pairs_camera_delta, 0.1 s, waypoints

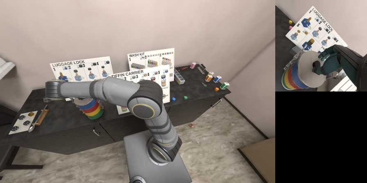R -323 20 534, -5 58 81, -19 -80 56, 35, tips 13 15 105, 18 62 106, 3 62 106. Base. Head -15 50. Camera 642, 0 -64 -77

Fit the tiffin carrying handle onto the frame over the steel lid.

position x=+0 y=-35 z=-42 grip=+2 thumb thumb_x=+0 thumb_y=-1 thumb_z=-1 index index_x=+0 index_y=+2 index_z=-1 middle middle_x=+0 middle_y=+1 middle_z=+0 | base forward=+0 left=+0 turn_left=+0.0 | head pan=+0.4 tilt=-0.1
